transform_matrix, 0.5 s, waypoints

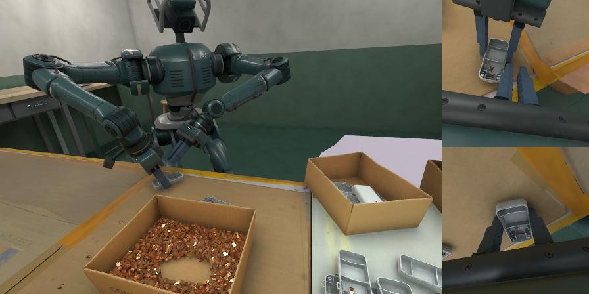R 463 -233 15, -4 33 -94, -99 -16 -1, 40. L 416 -186 53, 14 -79 -60, -98 -17 0, 9. Camera 1033 -291 362, -83 37 -42, 43 90 -7
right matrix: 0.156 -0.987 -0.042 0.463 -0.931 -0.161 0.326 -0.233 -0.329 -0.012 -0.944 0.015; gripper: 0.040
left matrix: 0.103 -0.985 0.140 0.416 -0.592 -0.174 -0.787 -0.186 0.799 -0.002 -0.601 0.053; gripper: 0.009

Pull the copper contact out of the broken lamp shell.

right matrix: 0.162 -0.985 -0.054 0.456 -0.935 -0.171 0.310 -0.237 -0.314 0.000 -0.949 -0.004; gripper: 0.030
left matrix: 0.076 -0.986 0.151 0.434 -0.594 -0.166 -0.787 -0.191 0.801 -0.030 -0.598 0.048; gripper: 0.010
